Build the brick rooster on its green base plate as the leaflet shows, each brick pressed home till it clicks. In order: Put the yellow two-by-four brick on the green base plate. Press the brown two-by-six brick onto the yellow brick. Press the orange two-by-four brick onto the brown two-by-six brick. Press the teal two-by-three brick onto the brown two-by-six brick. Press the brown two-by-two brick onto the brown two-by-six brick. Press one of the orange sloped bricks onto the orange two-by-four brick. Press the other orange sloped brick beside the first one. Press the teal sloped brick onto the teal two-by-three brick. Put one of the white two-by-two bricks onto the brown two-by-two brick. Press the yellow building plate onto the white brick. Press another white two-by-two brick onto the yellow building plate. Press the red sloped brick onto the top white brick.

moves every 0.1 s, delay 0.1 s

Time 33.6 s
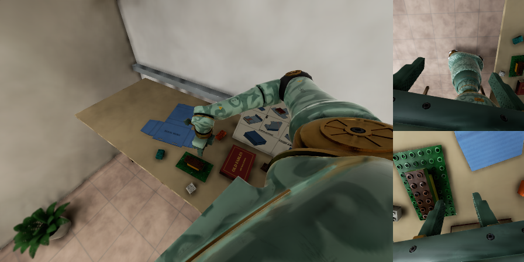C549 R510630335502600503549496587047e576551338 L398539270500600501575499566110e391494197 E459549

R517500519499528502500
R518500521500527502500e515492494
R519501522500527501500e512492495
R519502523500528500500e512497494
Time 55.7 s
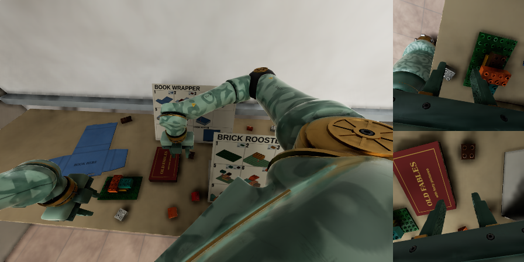C549 R485618319500600500600500503045e552551343 L413622272501600502500498600042e385530219 E459549

R507507513500472501500 L470502447e485510438
R508507513500472500500 L470504447e490517435
R508508512500472500500 L470509447e496519434
R507508512500472500500 L472512450498500501500e502518442
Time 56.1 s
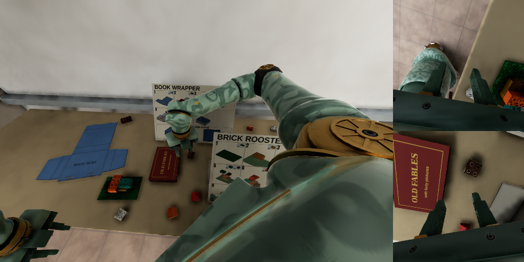C549 R488621325500600500590500544045e556549343 L400623249501600502500498600042e378533191 E459549

R507507512500473500500 L477511459e505511457
R507507513500473500500 L483509469e505503470
R508508514500472500500 L491505483e503501483
R508507513500472500503 L497502495
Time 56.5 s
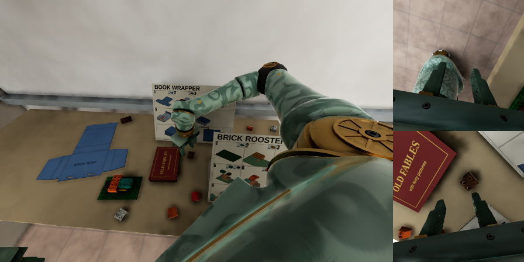C549 R491625330500600500565500576045e558547343 L390628233500600500500500600042e379538171 E459549

R507507513500472501500
R507509512500473501500
R505515508500480500500
R503519505500488500500
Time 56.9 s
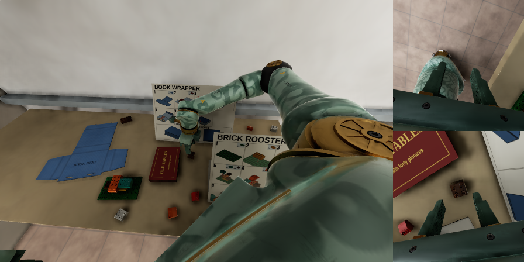C549 R494628336500600500529500596048e561546343 L390628233500600500500500600042e380538170 E459549

R502514502
R501504501501499500500
hold
L500499499
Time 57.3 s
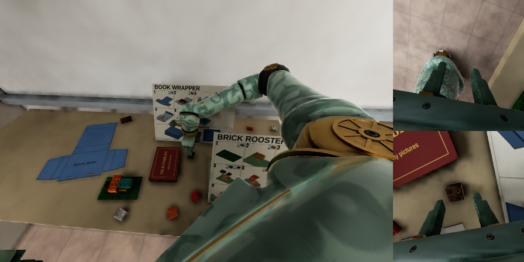C549 R495633337500600500522500598048e560548342 L390628233500600500500500600042e380538170 E459549

R500502499
R500511496
R500520494
R500523496
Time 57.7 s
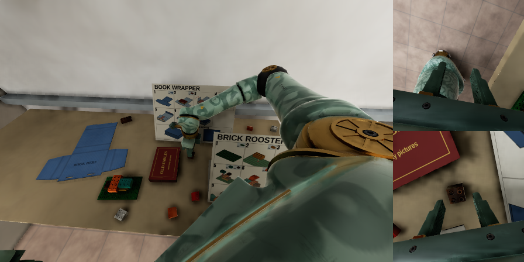C549 R495636336500600500522500597048e560549342 L390628233500600500500500600042e380538170 E459549

R500521498
R501513499
hold
hold
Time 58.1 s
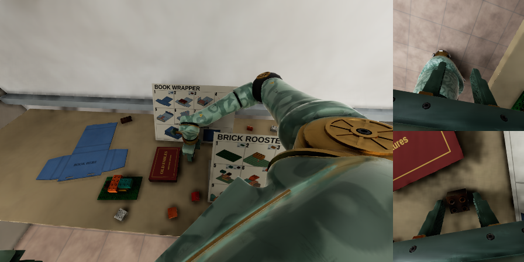C549 R495644335500600500522500597048e558554342 L390628233500600500500500600042e380538170 E459549

R500499500500501500460
R500499500500501500460
R500500500500500500469
hold
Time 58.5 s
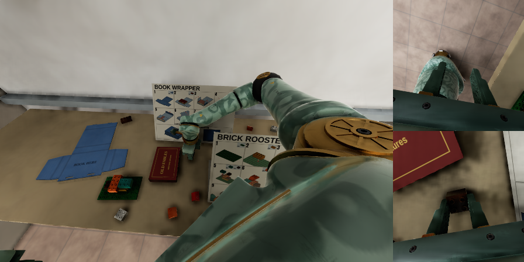C549 R495644335500600500523500597030e558554342 L390628233500600500500500600042e380538170 E459549

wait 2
R499485499e501489502
R496469498
R485458492500498500500
R472455486500496500500
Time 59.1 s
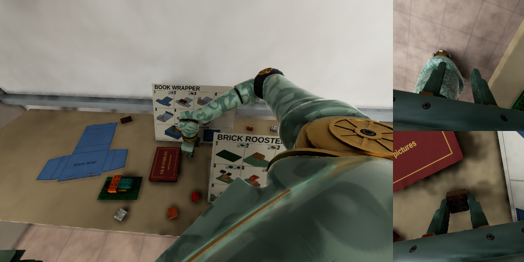C549 R494637335500600501523499597030e558550342 L390628233500600500500500600042e380538170 E459549

R460460481500496499500 L500500500
R452470478500496499500
R447482476500496500500
R445492474500496500500
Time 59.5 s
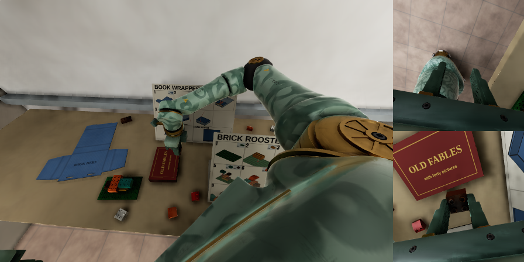C549 R478621327501600501517499598030e544544344 L390628233500600500500500600042e380538170 E459549

R444497473500496500500
R443499473500496501500
R443500473500496501500
R443500474500496501500
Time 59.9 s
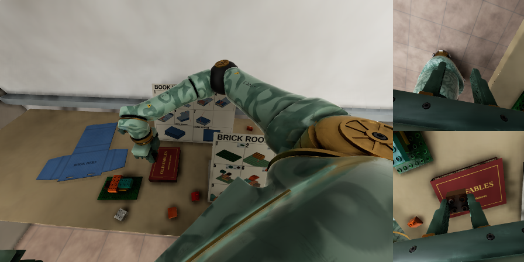C549 R454619316501600500511499599030e519545339 L390628233500600500500500600042e380538170 E459549

R444500474501496501500
R443500474501496501500
R443500474501496501500
R446502475501495501500
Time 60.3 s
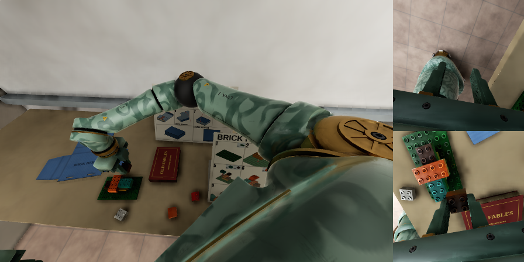C549 R429619304502600501506499600030e495546324 L390628233500600500500500600042e380538170 E459549

R461510483501496501500
R478517491501497502500
R491513498
R498505501500500501500
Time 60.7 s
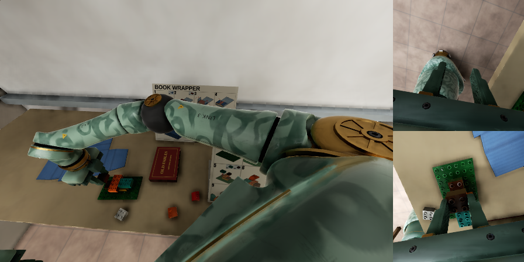C548 R412622296502600501500499600030e481550305 L390628233500600500500500600042e380538170 E459549

hold
hold
R500506499
R500512498499500501500
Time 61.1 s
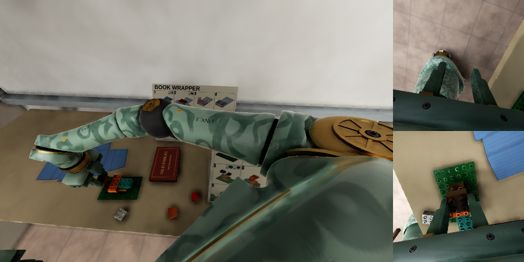C549 R411624296501600501500499600030e480551304 L390628233500600500500500600042e380538170 E459549

R500515498
R500514500
R500509500
hold
